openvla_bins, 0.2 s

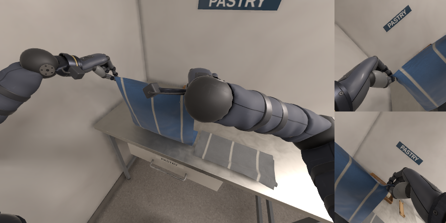R 83 -59 423, 9 31 95, 15 -94 29, 0, tips 18 50 121, 21 64 124, 5 50 126, -12 54 121, -27 56 109. L -212 -140 524, 28 36 89, -45 87 -21, 0, tips 16 -43 124, 17 -51 126, 6 -45 63, -10 -43 56, -22 -42 51. Base. Head 11 40. Camera 1451, 0 -77 -64

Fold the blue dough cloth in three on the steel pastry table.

136 127 137 128 128 128 0 128 128 128 128 128 128 128 128 128 128 128 128 128 128 128 135 128 137 128 128 128 0 128 128 128 128 128 128 128 128 128 128 128 128 128 128 128 128 128 128 128 128
